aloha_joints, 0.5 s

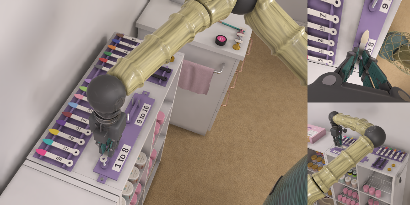R joints 110 9 81 100 109 81 -21, 615 206 67, 0 0 -100, -95 -31 0, 13. Torso joints 557. Camera 289 515 862, 33 -51 -79, -77 -63 9
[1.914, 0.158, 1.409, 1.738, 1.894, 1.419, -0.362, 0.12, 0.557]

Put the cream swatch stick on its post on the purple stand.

[1.908, 0.156, 1.402, 1.742, 1.887, 1.410, -0.358, 0.06, 0.558]
